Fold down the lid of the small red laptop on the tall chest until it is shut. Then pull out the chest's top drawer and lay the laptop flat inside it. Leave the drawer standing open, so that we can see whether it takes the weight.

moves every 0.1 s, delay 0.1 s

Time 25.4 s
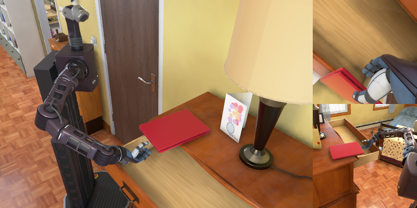C534 R491693455578483560514598511040t513513604i517566605m504566605r490566602l477567591e396652455

R524500519t500501500i500498500m500499500
R523499520t500509499i500496500m500497500
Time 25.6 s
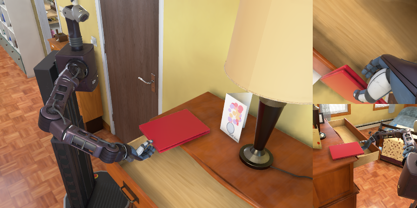C534 R495693458578483560514598510036t513515604i517564605m504563605r490564602l477564591e399654455

R521499518t500502500i500498500m500499500
R518500516t501511498i500494499m500496499
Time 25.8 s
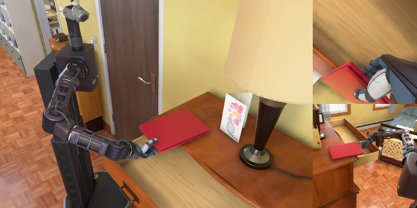C534 R500693462578483560514598510033t513517604i517562605m504562605r490562602l477563591e401656455

R511500510t500498501i501500500m500499500
Ri500501500
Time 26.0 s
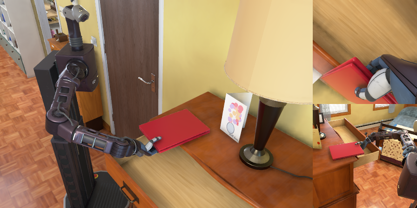C534 R504693465578482560514598510027t513521604i517560605m504561605r490562602l477563591e404657456

R500500502t499495501
hold
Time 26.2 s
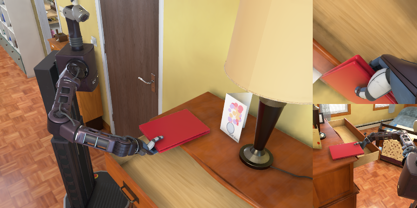C534 R505693466578483560514598510027t513520604i518560605m504560605r490562602l477563591e405658456

Rt500499500
hold
Rt500506500i500496500m500495500r500496500l500495500
hold
